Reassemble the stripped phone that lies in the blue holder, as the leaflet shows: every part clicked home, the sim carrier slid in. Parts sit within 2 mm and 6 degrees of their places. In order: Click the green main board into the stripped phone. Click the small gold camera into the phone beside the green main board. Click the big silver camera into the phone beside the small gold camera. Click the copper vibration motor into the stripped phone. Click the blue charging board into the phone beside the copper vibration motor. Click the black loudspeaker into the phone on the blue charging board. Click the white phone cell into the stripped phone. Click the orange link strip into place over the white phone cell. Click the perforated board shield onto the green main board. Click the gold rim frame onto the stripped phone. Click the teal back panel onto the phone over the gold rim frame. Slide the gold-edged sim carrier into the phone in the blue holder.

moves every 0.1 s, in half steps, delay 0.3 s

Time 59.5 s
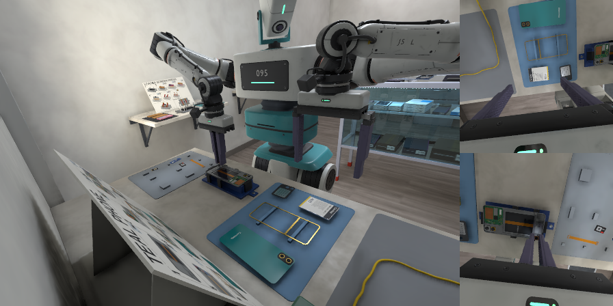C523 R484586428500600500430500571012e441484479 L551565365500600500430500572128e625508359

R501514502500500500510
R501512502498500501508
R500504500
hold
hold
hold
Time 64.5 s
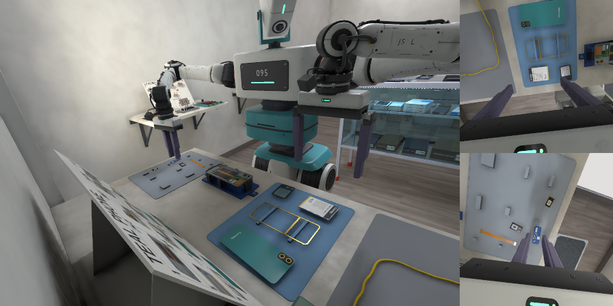C523 R431593468500600500420500559030e431508542 L551565365500600500430500572128e625508359

R500518500
R498520501e497512499
R498518501e498516494
R500510500
hold
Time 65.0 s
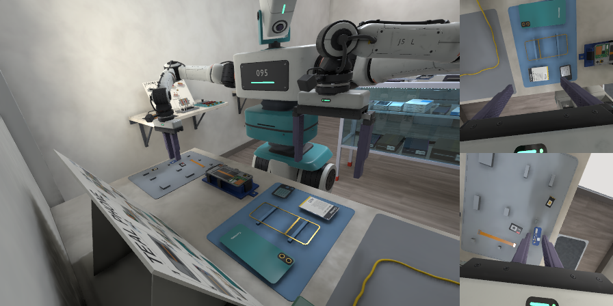C523 R431596468500600500420500559030e431510541 L551565365500600500430500572128e625508359

hold
R500502500500500500480
hold
hold
hold
R502498499
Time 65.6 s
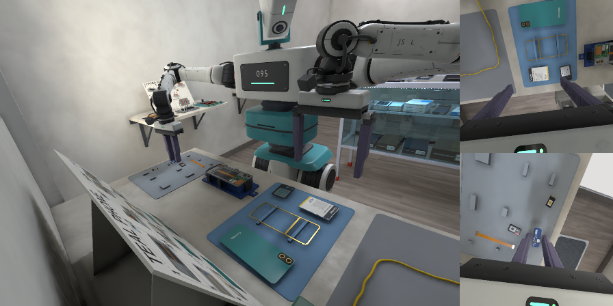C523 R431597468500600500420500559024e431511541 L551565365500600500430500572128e625509359

R502482499
R503464497
R520454479500502500500
R541454457500504500500
R558468441502506499500
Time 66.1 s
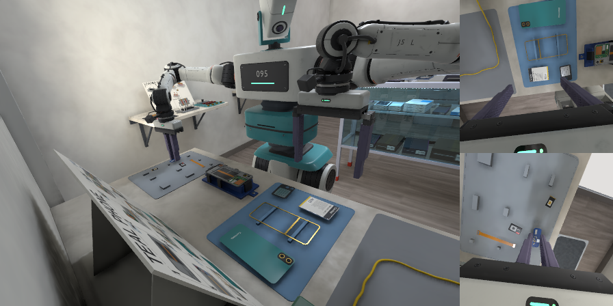C523 R432593468500600499420500559019e431510542 L551565365500600500430500572128e625509359

R570482431502506499500
R575488427500506500500e486468401
R574490425497508499500e494470401
R574490425497508499500e501476401
R574490425497508499500e509480400
